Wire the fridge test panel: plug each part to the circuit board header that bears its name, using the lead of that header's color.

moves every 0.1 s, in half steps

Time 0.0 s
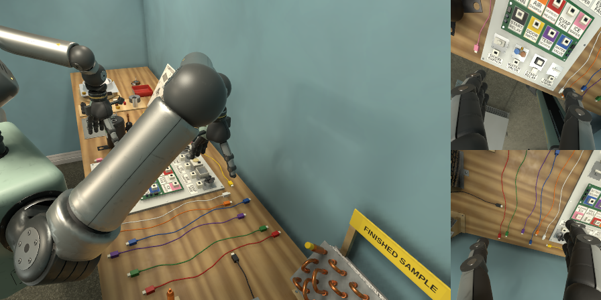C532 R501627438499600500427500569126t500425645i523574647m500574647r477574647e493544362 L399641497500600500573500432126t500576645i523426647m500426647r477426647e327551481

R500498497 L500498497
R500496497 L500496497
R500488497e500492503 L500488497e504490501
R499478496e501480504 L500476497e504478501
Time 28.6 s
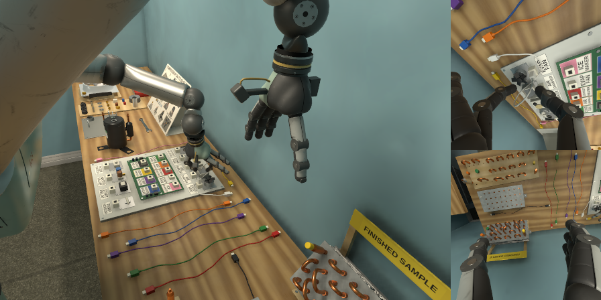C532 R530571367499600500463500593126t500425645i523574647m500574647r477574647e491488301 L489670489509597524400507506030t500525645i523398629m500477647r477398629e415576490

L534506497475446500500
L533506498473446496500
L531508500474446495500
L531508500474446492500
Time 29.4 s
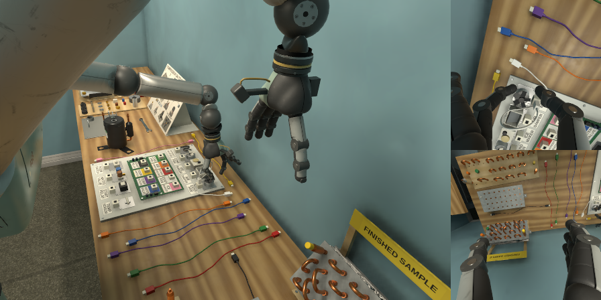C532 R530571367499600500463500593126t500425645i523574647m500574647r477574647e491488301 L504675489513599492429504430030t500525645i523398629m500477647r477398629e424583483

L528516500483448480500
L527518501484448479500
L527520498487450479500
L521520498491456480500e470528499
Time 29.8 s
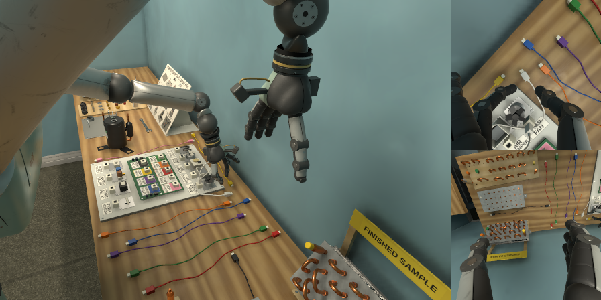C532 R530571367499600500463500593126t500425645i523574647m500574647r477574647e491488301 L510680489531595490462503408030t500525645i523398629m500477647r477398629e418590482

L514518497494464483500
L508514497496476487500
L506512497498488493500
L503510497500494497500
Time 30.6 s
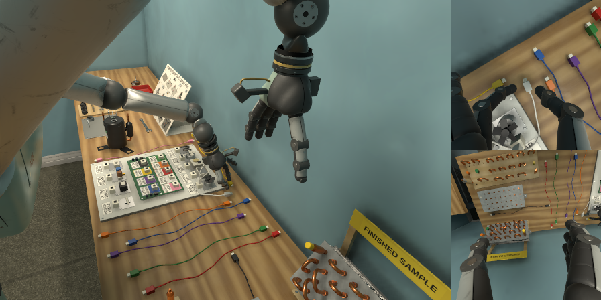C532 R530571367499600500463500593126t500425645i523574647m500574647r477574647e491488301 L514685489542591494482502402030t500525645i523398629m500477647r477398629e413594482

hold
L499512496
L498528493503502500500
L498538493
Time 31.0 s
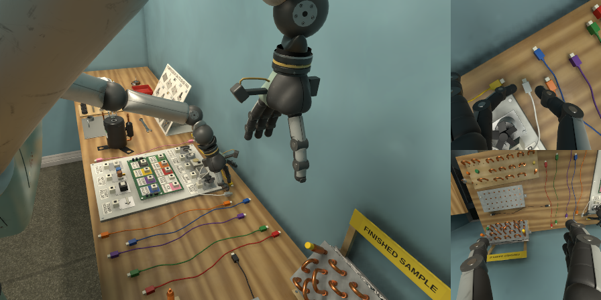C532 R530571367499600500463500593126t500425645i523574647m500574647r477574647e491488301 L514687489542591493482501402030t500525645i523398629m500477647r477398629e414596481

L498538493501502499500
L499532496
L497524497
L499518496
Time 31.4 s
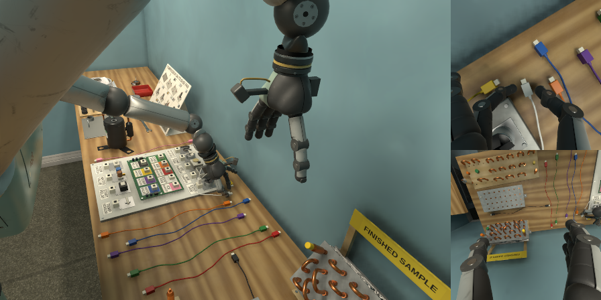C532 R530571367499600500463500593126t500425645i523574647m500574647r477574647e491488301 L514696488542590494480502402030t500525645i523398629m500477647r477398629e416599478

L499514496
L499508499
hold
hold
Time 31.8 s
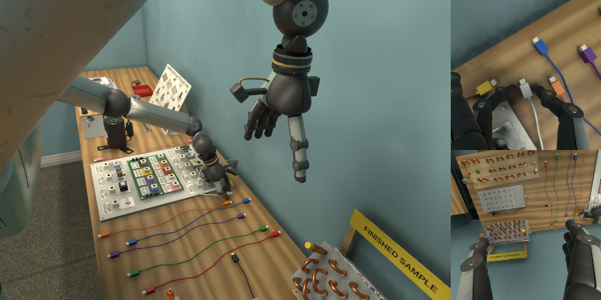C532 R530570367499600500463500593126t500425645i523574647m500574647r477574647e491488301 L514697488542590493480502402030t500525645i523398629m500477647r477398629e417599477

hold
L497502500t500499500m500502500
Lt500496500m500505500
Lm500505500
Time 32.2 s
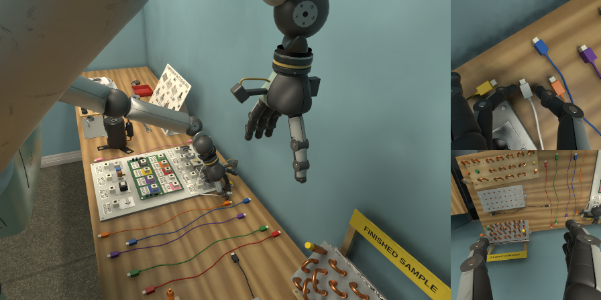C532 R530571367499600500463500593126t500425645i523574647m500574647r477574647e491488301 L514697488542590493480502402028t500525645i523398629m500478647r477398629e417599477

Lt500495500m500505500
Lt500495500m500505500
Lt500495500m500505500
L497502500t500495500m500505500
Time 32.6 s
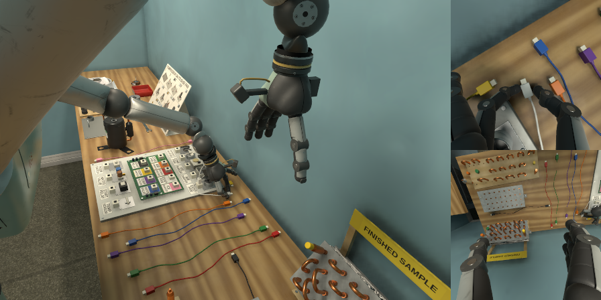C532 R530571367499600500463500593126t500425645i523574647m500574647r477574647e491488301 L514697488542590493480502402019t500521645i523398629m500484647r477398629e417599477

Lt500495500m500505500
Lt500495500m500506500
Lt500497499m500504498
Lt500492497i500504503m500511495r500504503
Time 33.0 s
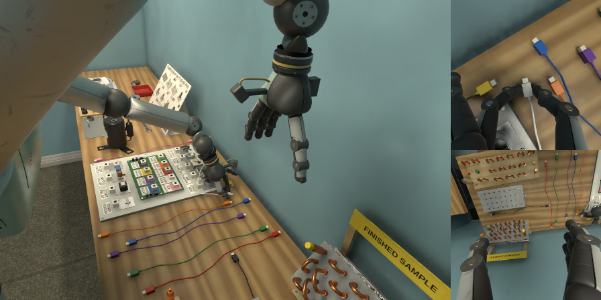C532 R530571367499600500463500593126t500425645i523574647m500574647r477574647e491488301 L514697488542590493480502402014t500520646i523398629m500487647r477398629e417599477

Lt500487495i500506505m500517491r500506505
L497502500t500486495i500506505m500517492r500506505
Li500506505m500517492r500506505
Li500506505m500518492r500506505
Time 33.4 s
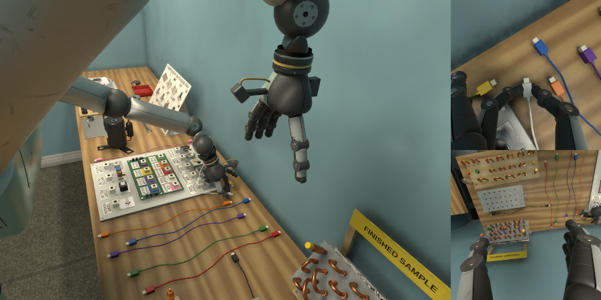C532 R530571367499600500463500593126t500425645i523574647m500574647r477574647e491488301 L514697488542590493480502402011t500518645i523403634m500489646r477403634e417599477

Li500507504r500507505
Li500507504r500507504
Li500507504r500507504
L496498499i500507504r500507504
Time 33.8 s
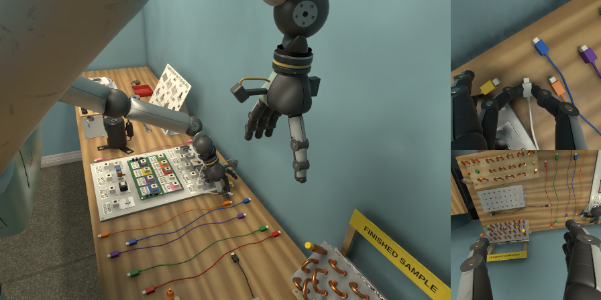C532 R530571367499600500463500593126t500425645i523574647m500574647r477574647e491488301 L514697488542590494480502402011t500518645i523412640m500489646r477410638e417599477

L496486493501502501500i500507504r500507504
L497472486500504500500i500507504r500507504
L495474470500510500500t500490496i500506503m500516493r500507504
L491486452500518500500t500493498m500510496r500507503
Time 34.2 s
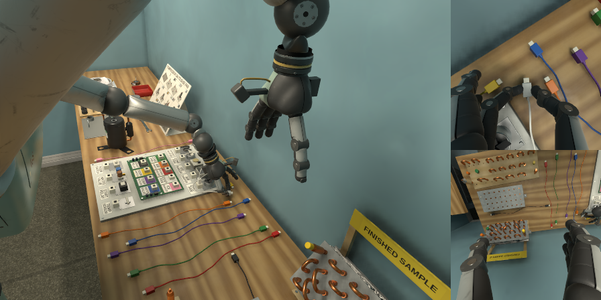C532 R530571367499600500463500593126t500425645i523574647m500574647r477574647e491488301 L514694486542590493478503402011t500517645i523420644m500489646r477416642e415598478

L491492444500522500500t500495498i500502501m500508497e501496501
L492494442500522500500i500499500r500502501e506496500
L494496444500520500500i500498499r500499500
L492500442500520500500
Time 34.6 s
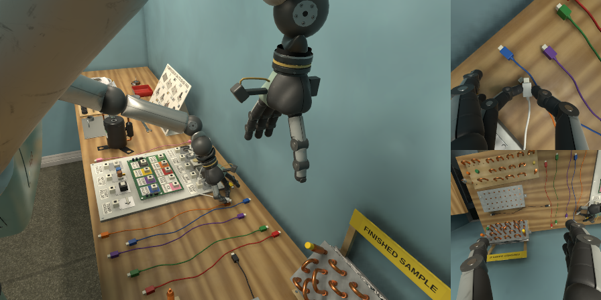C532 R530571367499600500463500593126t500425645i523574647m500574647r477574647e491488301 L512693473540591486461503408012t500518645i523421645m500488646r477421644e414598479

L492498445500520500500
L492498445500522500500
L494502444500522500500
L494506449500518500500
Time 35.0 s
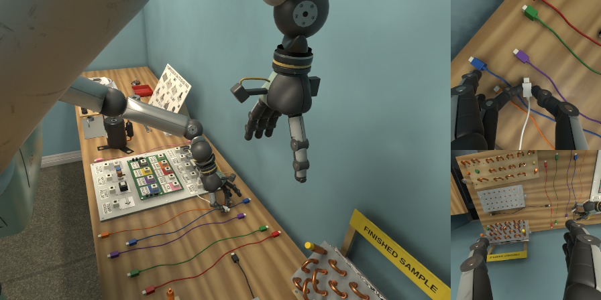C532 R530571367499600500463500593126t500425645i523574647m500574647r477574647e491488301 L511693461537591480447503415012t500518645i523420644m500488646r477420644e414599478

L495516465500512500500
L497522483
L497518494t500494498m500510496
L496510499499500501500t500492498i500501500m500512495r500505502
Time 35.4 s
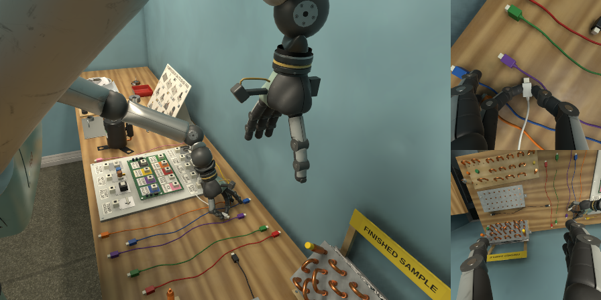C532 R530571367499600500463500593126t500425645i523574647m500574647r477574647e491488301 L511697457537591479443504418012t500518645i523420644m500488646r477415641e415601476

Lt500491497m500514494
Lt500490496i500501501m500516493r500506503
Lt500489496m500518492
Lt500491497m500514494r500503502
